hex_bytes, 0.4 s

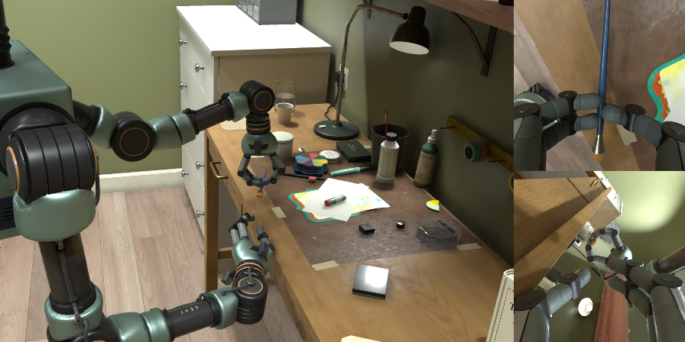R 19 701 1171, 4 -9 100, -77 -64 -3, 19, tips 0 -18 146, 12 17 147, -12 17 147. L 39 704 1387, 9 100 -2, 99 -10 -13, 1, tips 0 11 129, 12 -7 130, -12 -7 130. Camera 741, 2 43 90, 100 -4 0

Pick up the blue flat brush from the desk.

6E27D8A107508DD74DDA38008008008008008008008008005F097173E6F37D79A9FFF800800800800800800800800800
